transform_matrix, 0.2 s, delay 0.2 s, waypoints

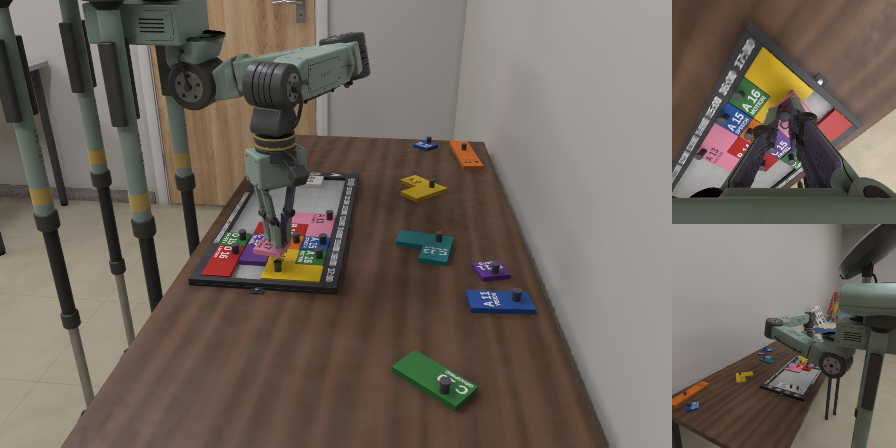R 493 -443 80, 0 0 -100, -78 -62 0, 12. Base. Camera 677 -1278 517, -9 89 -44, 99 11 1
matrix: 0.625 -0.781 0.004 0.493 -0.781 -0.625 0.001 -0.443 0.002 -0.004 -1.000 0.080; gripper: 0.012
base: 0.000 0.000 0.000

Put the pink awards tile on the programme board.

matrix: 0.753 -0.658 -0.006 0.455 -0.658 -0.753 0.002 -0.459 -0.006 0.002 -1.000 0.075; gripper: 0.000
